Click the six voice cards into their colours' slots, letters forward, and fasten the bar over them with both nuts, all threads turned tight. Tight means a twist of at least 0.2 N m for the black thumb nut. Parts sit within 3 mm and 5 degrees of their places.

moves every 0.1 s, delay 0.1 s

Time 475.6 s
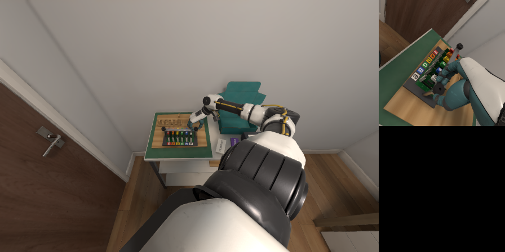C549 R504656379500600501403500474027t514525625i524567625m507567625r490541558l479540552e567588324 E453549

R500499499500456499500r500499505l500499503
R499498498500453499500l500500502
R499498498500465499500
R500498498500484498500t500501500l500500502
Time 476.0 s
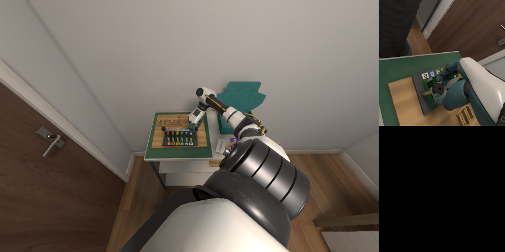C549 R504656379498600500437499422027t515525625i524567625m506567625r490540564l478539556e546600328 E453549

Rt499502499
R502499499500500499500
Rt499503499
hold
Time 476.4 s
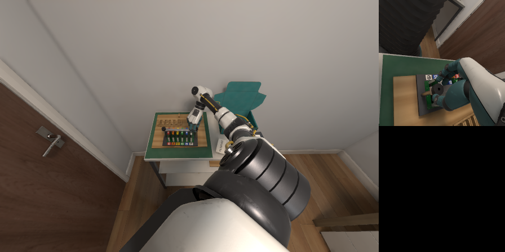C549 R504656379499600500443500418027t515525624i524567625m506567625r490540564l478539558e544601328 E453549

hold
Rt499503500
hold
R502498499
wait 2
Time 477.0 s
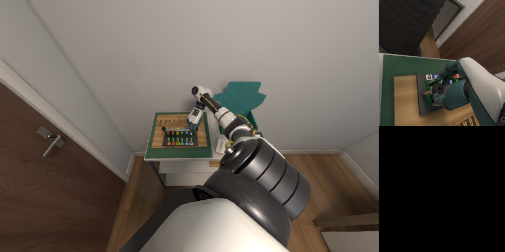C549 R505656379500600500443500418026t515526625i524567625m506567625r490540564l478539558e544600328 E453549

hold
R500499499500501499500i499495500m500495500r500500502l501500502
R500499499500503499500t501501500
R500498498500507500500t501500500i500495500m500495500
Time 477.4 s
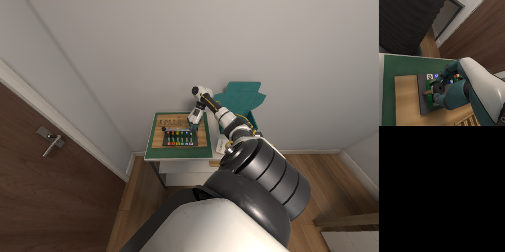C549 R505657379500600500441500419022t514527624i524563625m506564625r490540566l479539559e545600328 E453549

R500498499501513500500m500501500
R501499499501526500500t501510498i499497499m500496498r500500499l500500499
R501499499501538500500t502520494i498492497m499491496r500500497l500500497
R501498499501543500500t503526491i498488495m499487494
